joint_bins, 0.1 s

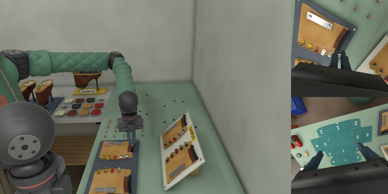R joints 6 105 1 122 106 -87 31, 548 -541 323, 0 0 -100, 0 100 0, 110. L joints 79 38 -92 119 78 -87 3, 633 62 69, 0 1 -100, 98 21 0, 9. Torso joints 636. Base. Camera 734 -809 707, -3 90 -43, 100 1 -4

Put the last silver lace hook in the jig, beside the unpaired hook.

128 128 128 128 128 128 128 255 128 119 127 126 128 128 125 1 128 128 128 128
